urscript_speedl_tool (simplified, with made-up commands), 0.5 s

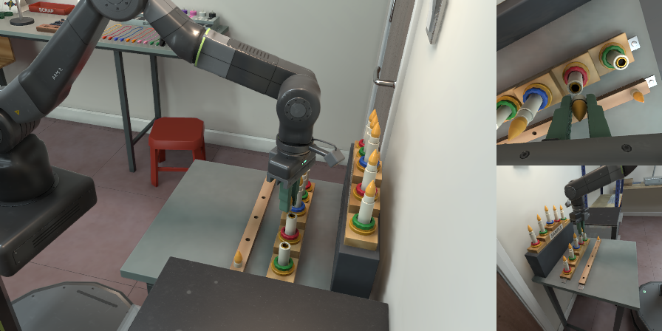R 101 547 709, 0 100 0, -57 0 -82, 17. Base. Camera 680, 2 54 84, 100 -4 0

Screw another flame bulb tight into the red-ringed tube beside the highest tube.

speedl(in_tool([0.016, -0.007, -0.001, 0.00, 0.00, -0.35]), a=5)
rq_move(225)
set_base([0.000, 0.000, 0.000])
